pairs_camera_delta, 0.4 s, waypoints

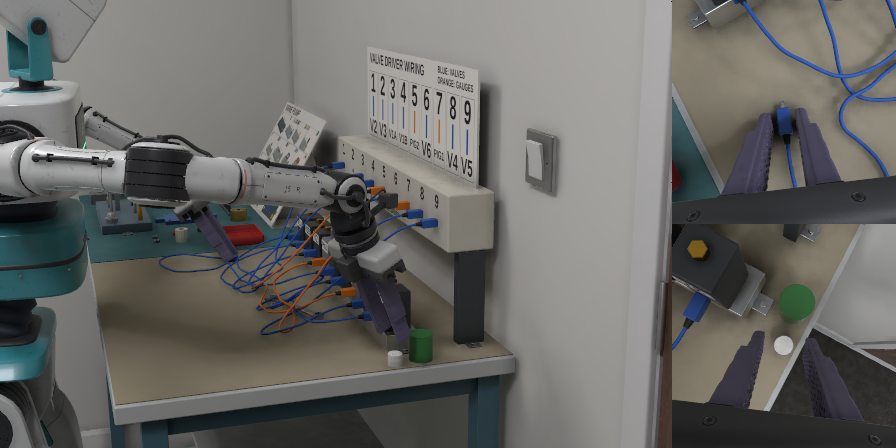R 91 169 1628, 32 84 44, 59 19 -79, 42. L -239 67 2247, 56 82 11, -16 24 -96, 25. Base. Camera 626, -2 -97 -24

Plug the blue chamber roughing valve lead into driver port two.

R: position x=+1 y=-1 z=+0 | L: position x=+0 y=+1 z=+0 grip=-25 | base forward=+0 left=+0 turn_left=+0.0
